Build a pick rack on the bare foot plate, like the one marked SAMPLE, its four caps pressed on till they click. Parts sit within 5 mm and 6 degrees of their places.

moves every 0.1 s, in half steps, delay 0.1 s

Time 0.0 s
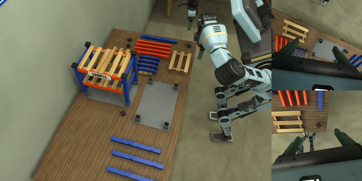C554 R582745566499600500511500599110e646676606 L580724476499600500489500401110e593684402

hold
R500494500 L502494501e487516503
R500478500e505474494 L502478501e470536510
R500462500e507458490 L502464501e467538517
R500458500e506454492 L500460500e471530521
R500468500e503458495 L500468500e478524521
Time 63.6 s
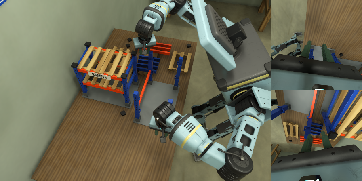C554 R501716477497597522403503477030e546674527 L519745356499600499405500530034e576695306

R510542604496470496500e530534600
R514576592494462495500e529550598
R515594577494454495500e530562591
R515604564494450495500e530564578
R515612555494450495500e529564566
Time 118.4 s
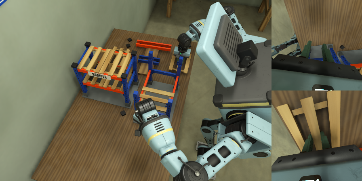C554 R567794521499600501405499531025e636718548 L500745362499600499421500561034e536695295

R500454500
R500470500
R499484502
hold
hold
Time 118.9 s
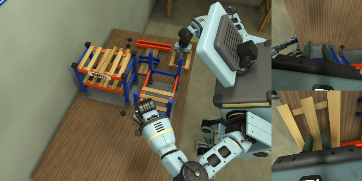C554 R567784521499600501405499530025e638716548 L500745362499600499421500561034e536695295

hold
hold
R501474498500508500500
R500442496500520500500e504484500
R496414489500530500500e499476502
R493394483500540500500e490472497
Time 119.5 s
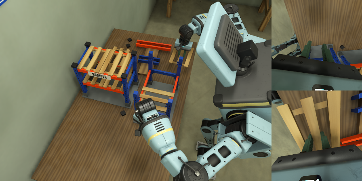C554 R567773520499600501410499544025e639713548 L500744362499600499421500561034e536695295

R488386471498546499500e475468496
R484384461498552499500e462460495
R480388450499556497500e453450492
R476394441501556498500
R470400431501556498500
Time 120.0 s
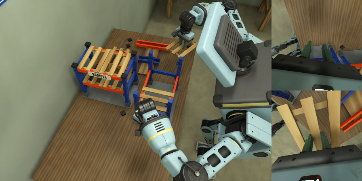C554 R563742508500600501442499581025e628701545 L500745362499600499421500561034e536695295

R465408427499554497500
R458414423498550499500e428430461
R452422418500544500500
R442432415500534500500
R434444413500526500500
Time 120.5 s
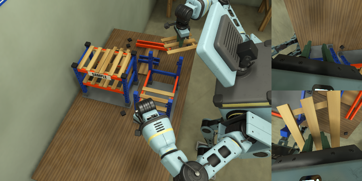C554 R553720488502600500479500598025e612686537 L500745362499600499421500561034e536695295

R429462410500520500500e420452428
R427480405499518502500e422458420
R430496400499522502500e424474419
R435508398501530503500e430482417
R444522407501538503500e442488424
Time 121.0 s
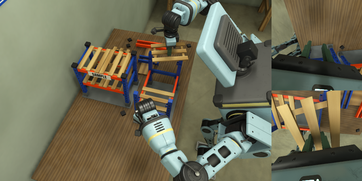C554 R532714459502600500504500600025e585673511 L500745362499600499421500561034e536696295

R456532422501544503500e455494437
R475540456499534502500e474502467
R490546484499520502500e488512496
R498560499e490524511
R499576502500502500500e490530515
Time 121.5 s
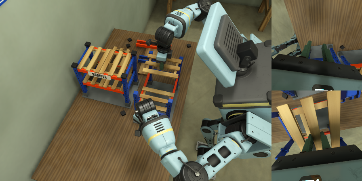C554 R525723448500600500530500595025e578673503 L500745362499600499421500561034e536695295

R499586502e488534514
R500586500e487534512
R500584500e487534509
R500580500e486534506
R500566500e488530505
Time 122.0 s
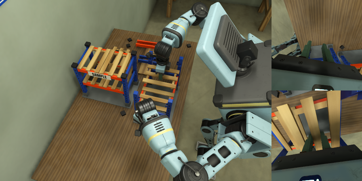C554 R525749448500600500530500595025e573684506 L500744362499600499421500561034e536695295

R500546500e494518504
R500524500
hold
hold
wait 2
R503500508
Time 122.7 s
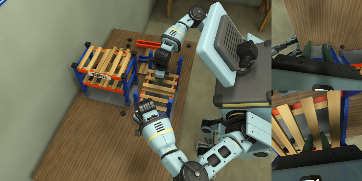C554 R525756448500600500530500595025e572687506 L500745362499600499421500561034e536695295

R504502515502500501500
R505504516
R504506513
R502510510
R502512505
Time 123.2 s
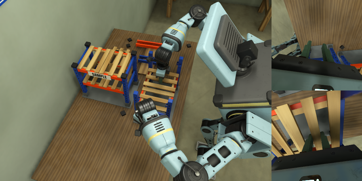C554 R526756451500600501530499595025e574687508 L500745362499600499421500561034e536695295

R502516501
R500518500
R500516500
R500512500
hold
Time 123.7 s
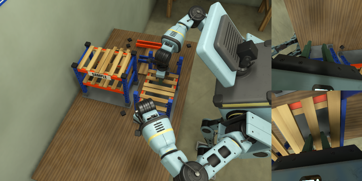C554 R526761452500600501530499595025e573690509 L500745362499600499421500561034e536695295

R500502500
hold
hold
R500500500500500500514
hold
hold
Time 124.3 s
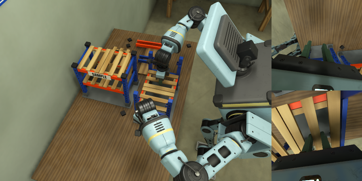C554 R526762452500600501530499595033e573690509 L500745362499600499421500561034e536695295

hold
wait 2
R500474500
R501446503
R504432513e520466505
R508434529501500498500e528468516
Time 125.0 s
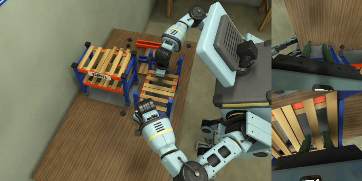C554 R526754452500600501530499595039e576686510 L500745362499600499421500561034e536695295

R514452561e539484538
R522474594499500497491e554500561
R526498614498500495500e562512569
R526512618498498495500e560520564
R520524620498498495500e556528557
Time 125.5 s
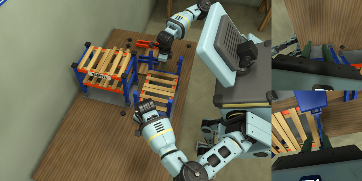C554 R531746475503600500530499595030e590686525 L500744362499600499421500561034e536695295

R510530617498498495500
R490538614500498496500
R469544610500500496500
R451550601500500496500
R439554595e466530487
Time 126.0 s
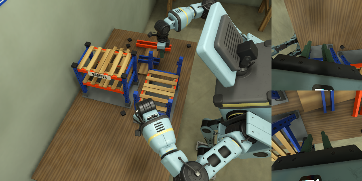C554 R530754503507600498529500596030e597694533 L500745362499600499421500561034e536696295

R434558587501498498500e454532477
R434562581e445544472
R442572567500498500500e443552467
R453578553498500499500e449554463
R471566530500500500500
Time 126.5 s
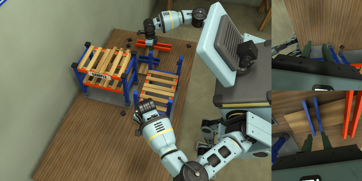C554 R513773529510599497527500596030e582709525 L500745362499600499421500561034e536696295

R483546512
R493524501
hold
hold
R498500499
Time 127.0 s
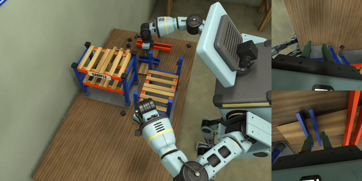C554 R510782532510599497527500596030e579713523 L500745362499600499421500561034e536695295

R498504499
R498522499
R498542499
R500548500
R500540500501500498500
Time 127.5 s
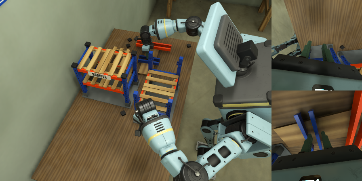C554 R509789532510599497527500596030e578718522 L500745362499600499421500561034e536696295

R500522500
hold
hold
R500500500500500500470
hold
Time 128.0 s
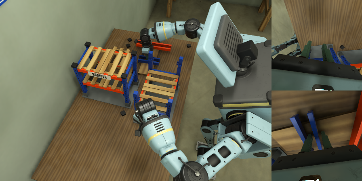C554 R509792532510599497527500596029e577719521 L500745362499600499421500561034e536695295

hold
hold
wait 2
R500484500
R500466500
R500450500e506468505
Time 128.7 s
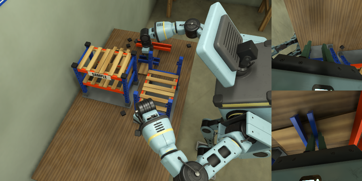C554 R509790532510599497527500596011e578718522 L500745362499600499421500561034e536695295

R500446500e509464504
R500454500
R500470500
R500484500
hold
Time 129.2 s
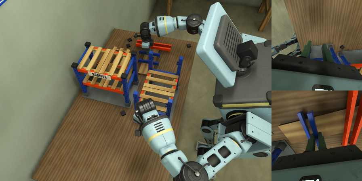C554 R509779532510599497527500596011e579712523 L500745362499600499421500561034e536696295

hold
hold
R500474496
R504446488
R511420474
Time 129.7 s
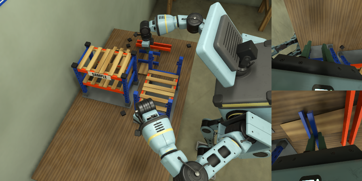C554 R510773530510599498527500596011e580709523 L500745362499600499421500561034e536696295

R518406460e523444512 Le501500498
R523400446498502499500e525440508
R526404435e522444505
R527406429499502497500e519448498
R526408426e513452493
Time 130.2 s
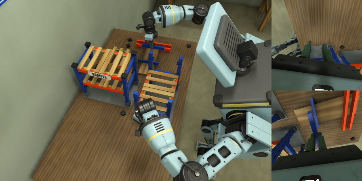C554 R516746515511599497528500596011e587693525 L500745362499600499421500561034e536696295

R525410423e511452488
R525408423498500499500e506452483
R522408426e503454477
R519408427498502499500e495454470
R520416420e498454468
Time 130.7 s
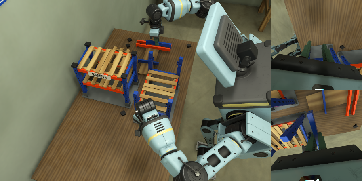C554 R523721494511599497529500596011e588680520 L500745362499600499421500561034e536696295

R522428417
R528458413499502502500
R532486415
R524512443
R513524471497500501500
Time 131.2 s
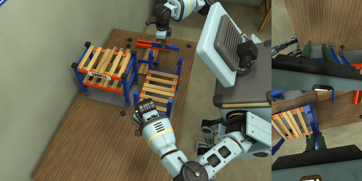C554 R530712473510599497530500595011e588673515 L500745362499600499421500561034e536696295

R504520488
hold
hold
hold
R500504500
R499510502
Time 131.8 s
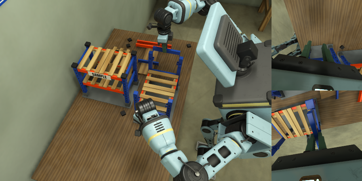C554 R531715471510599495530501595011e588674516 L500745362499600499421500561034e536696295

R499514502498500499500e501502503
R500518500e503502504
R500524500
R500530500
R500534500
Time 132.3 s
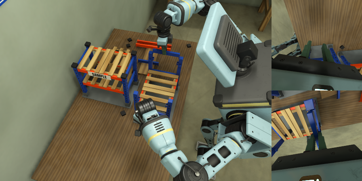C554 R531720471510599495530502595011e588675517 L500745362499600499421500561034e536696295

R499536502
R500532500
R500526500
R500522500
R500520500
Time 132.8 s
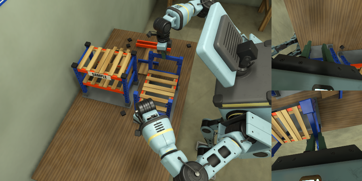C554 R530729471510599495530502595011e587680519 L500745362499600499421500561034e536696295

R500514500
R500510500
hold
hold
R500500500500500500514
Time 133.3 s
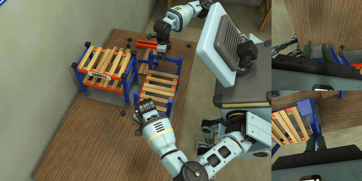C554 R530732471510599495530502595011e587681519 L500745362499600499421500561034e536696295

hold
hold
hold
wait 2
R500474500e505482494
R499448502500500500505
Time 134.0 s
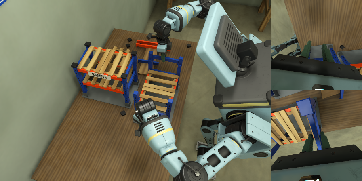C554 R530731472510599495530502595025e587680519 L500745362499600499421500561034e536695295

R500440513501500503500
R499450533
R495470567
R493492597501498503500e529510531
R494516614e534522539
